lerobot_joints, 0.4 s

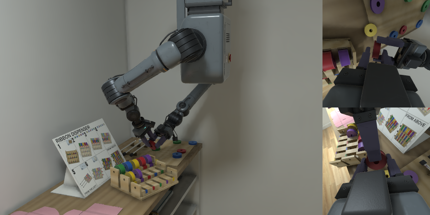R joints -5 62 -52 106 -7 9 28, 321 -179 134, 41 74 -53, 88 -48 0, 57. L joints 60 2 -99 76 -52 -2 127, 331 -161 155, -26 -46 -85, -41 -75 52, 36. Torso joints 761. Base. Camera -230 1409 677, 29 -94 -20, -96 -29 -3
{"right_j1.pos": -4.5, "right_j2.pos": 61.6, "right_j3.pos": -52.4, "right_j4.pos": 106.2, "right_j5.pos": -7.1, "right_j6.pos": 8.7, "right_j7.pos": 27.6, "right_grip.pos": 61, "left_j1.pos": 60.0, "left_j2.pos": 2.4, "left_j3.pos": -99.0, "left_j4.pos": 75.7, "left_j5.pos": -51.6, "left_j6.pos": -1.8, "left_j7.pos": 127.4, "left_grip.pos": 38, "t1.pos": 760.8, "forward.pos": 0.0, "left.pos": 0.0, "turn_left.pos": 0.0}

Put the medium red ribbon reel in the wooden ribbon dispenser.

{"right_j1.pos": -4.6, "right_j2.pos": 61.6, "right_j3.pos": -52.4, "right_j4.pos": 106.2, "right_j5.pos": -7.1, "right_j6.pos": 8.8, "right_j7.pos": 27.6, "right_grip.pos": 50, "left_j1.pos": 59.7, "left_j2.pos": 2.1, "left_j3.pos": -99.1, "left_j4.pos": 75.3, "left_j5.pos": -51.4, "left_j6.pos": -1.9, "left_j7.pos": 127.2, "left_grip.pos": 0, "t1.pos": 760.8, "forward.pos": 0.0, "left.pos": 0.1, "turn_left.pos": 0.0}
